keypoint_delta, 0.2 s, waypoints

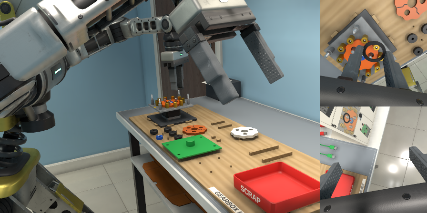R 108 89 403, 40 83 -38, -68 0 -73, 110. L 40 236 1099, 1 100 -1, -51 0 -86, 34. Base. Camera 378, -2 27 96, 100 8 0

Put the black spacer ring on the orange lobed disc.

R500500500500500500500500500 L476513533497500508501500495
